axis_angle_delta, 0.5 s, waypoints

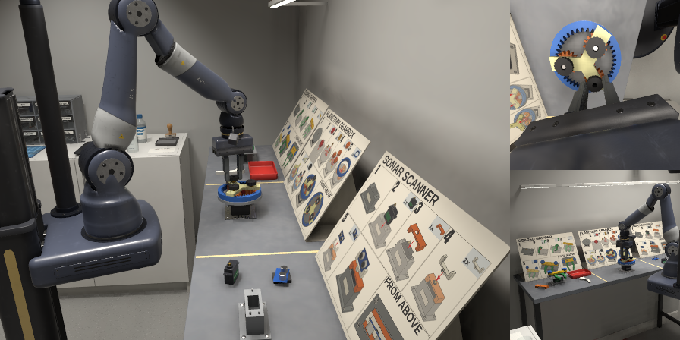R 409 66 107, -1 0 -100, -100 -2 1, 29. Base. Camera 71 -1026 529, 33 88 -33, 94 -35 -1

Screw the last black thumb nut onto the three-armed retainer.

position: 0.1 -0.1 -0.1; rotation: -0.02 0.00 -1.00 55.8; gripper: 2.0
base: 0.0 0.0 0.0
